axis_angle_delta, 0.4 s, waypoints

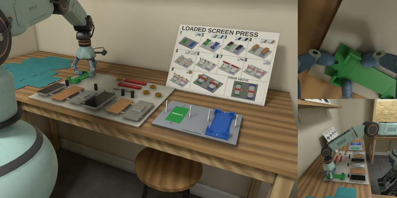R 630 258 10, 1 0 -100, -100 -1 -1, 46, tips 0 -32 135, 27 15 133, -27 15 133. Base. Camera -289 -496 424, 83 37 -42, 42 -91 3

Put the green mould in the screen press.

position: 0.0 0.0 2.0; rotation: -0.52 0.70 -0.48 0.5; gripper: 3.2; thumb: 0.0 0.3 0.0; index: -0.8 -0.3 -0.4; middle: 0.8 -0.3 -0.4
base: 0.0 0.0 0.0
